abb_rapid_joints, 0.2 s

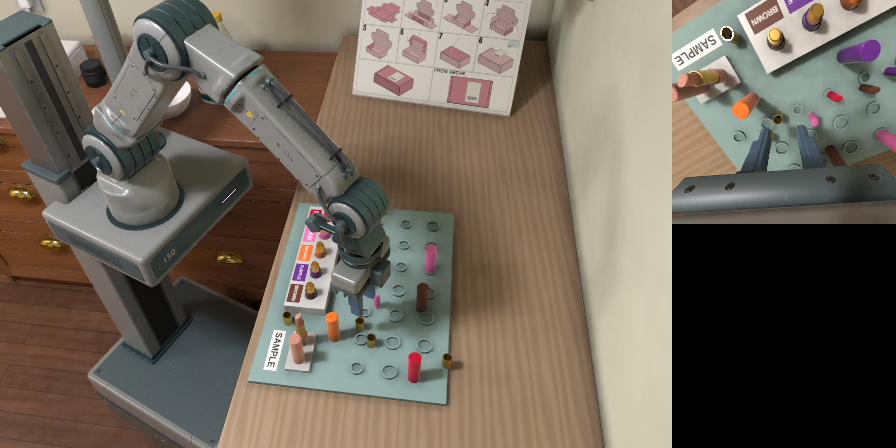R joints 2 35 -1 93 1 52 -4, 608 -29 83, 0 0 -100, 0 100 0, 32. Torso joints 515. Camera 927 -548 912, -39 57 -72, 86 51 -6
MoveAbsJ [2.1,35.4,-1.5,92.8,1.2,52.1,-4.0], vmax, fine, tool0;
g_MoveTo 31.8;
Set_torso [514.6];

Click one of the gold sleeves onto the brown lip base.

MoveAbsJ [4.3,39.9,-1.6,87.4,1.3,52.7,-6.2], vmax, fine, tool0;
